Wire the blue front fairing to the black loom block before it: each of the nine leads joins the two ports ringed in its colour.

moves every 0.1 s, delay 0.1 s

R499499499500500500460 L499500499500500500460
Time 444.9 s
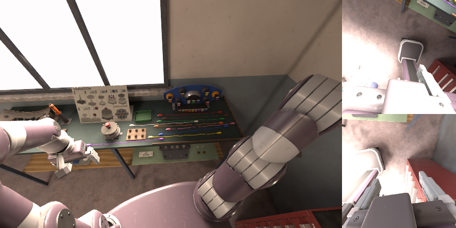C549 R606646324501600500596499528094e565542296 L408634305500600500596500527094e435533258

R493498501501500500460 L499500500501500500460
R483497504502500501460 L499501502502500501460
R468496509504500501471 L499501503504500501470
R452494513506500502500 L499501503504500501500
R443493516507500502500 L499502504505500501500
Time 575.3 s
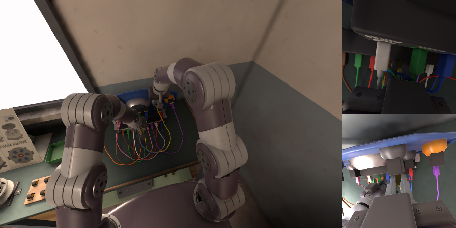C549 R477625384476592530595515528012e516543310 L454667371505592538595484527012e447558306

R500499499 L500499499500500500500
hold
hold
R501499498
R501499498500500500510 L501499498500500500510
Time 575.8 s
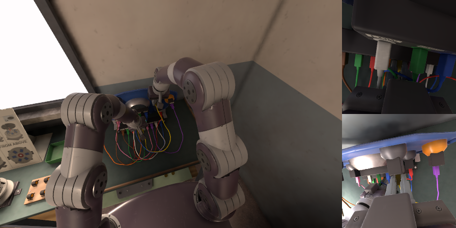C549 R477624384476592530595515528012e516543309 L454667371505592538595484527012e447558306

R501499498500500500507 L501499498500500500505
hold
L499499499500500500495
L499499500500500500492
hold
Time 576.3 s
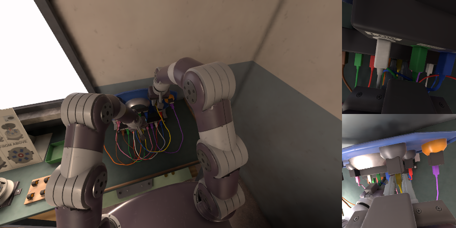C549 R477624384476592530595515528019e516543310 L454667371505592538595484527012e447558306

L500499500500500500504
hold
L500499499
R500498498 L500493494499500500500
R501496496 L501485489
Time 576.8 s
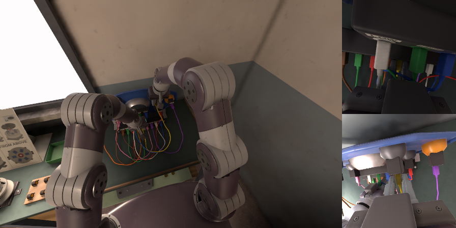C549 R477624383476592530595515528019e516542309 L454666371505593537595484527016e447557305

R503492495 L507482485
R504488494 L515483482
R507487493 L529486477
R511489491500500499506 L541488472500500500509
R516492489501500499500 L528475475
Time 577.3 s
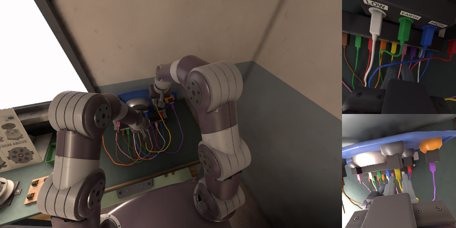C549 R480620381477592530595515528025e519540305 L465659360505593537595484527024e453550296

R520494487502501499500 L504458481500500501500
R525499483502501498500 L477458479500500502500
R531503479502500497500 L457471472500500503500
R535506478503500497500 L447482467501499504500
R536506478503501497500 L446485467501499505500
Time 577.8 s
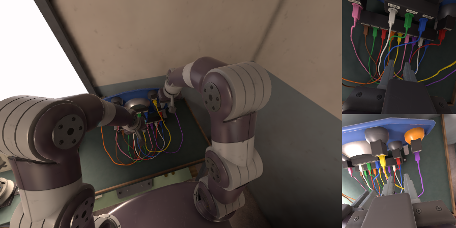C549 R494620372479592534595511528025e525535295 L453642348502592539595487527025e446538278

R537506478503501496500 L445485466501500505500
R537506478503500496500 L445485466501500505500
R537506478502500496500 L445485466501499505500
R537506478502501497500 L445485466500499505500
R534506480502501497500 L444484466500500505500
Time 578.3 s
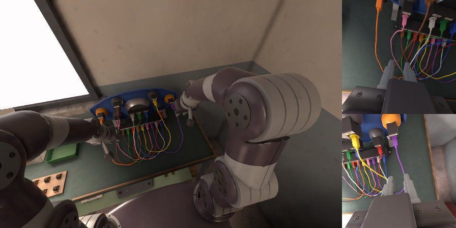C549 R512624361484591539596504528025e531533283 L425634332495591541596494527025e439533259

R530505483502500497500 L444485467501500505500
R525504486502500497500 L453488472501499505500
R521504488 L465491479500499504500
R514503492501501498500 L479495487500500503500
hold
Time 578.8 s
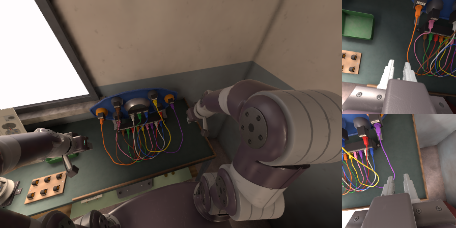C548 R524626354488590542596500528025e533533275 L405628320489590543596499527025e440532250

L497500499
hold
hold
hold
R501499500
R501499501 L500499501
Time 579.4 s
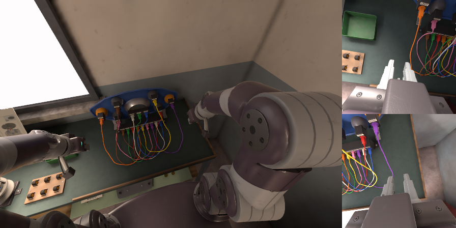C549 R524626354489590542596499527025e533533275 L404629320488590543596500527025e440532250

hold
hold
hold
L500500499
hold
R500500500
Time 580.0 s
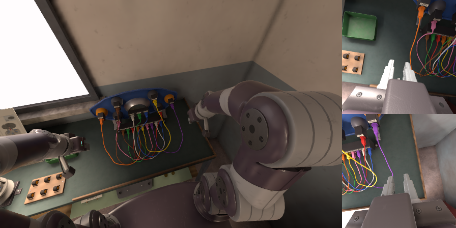C549 R524626354489590542596499527025e533533275 L404629320488590543596500527025e440532251

hold
hold
hold
hold
hold
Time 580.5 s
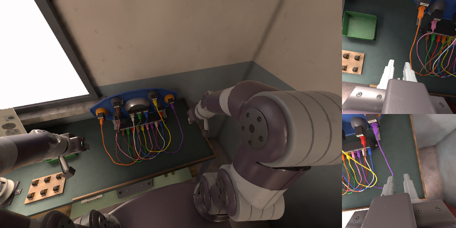C549 R524626354489590542596499527025e532533276 L404629320488590543596500527025e440532251

hold
hold
hold
hold
hold
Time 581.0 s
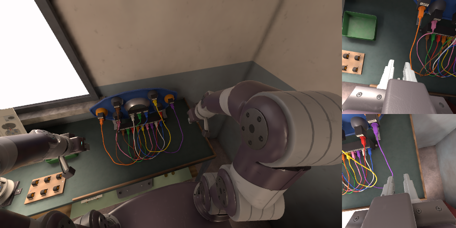C549 R524626354489590542596499527025e533533276 L404629320488590543596500527025e440532251

done
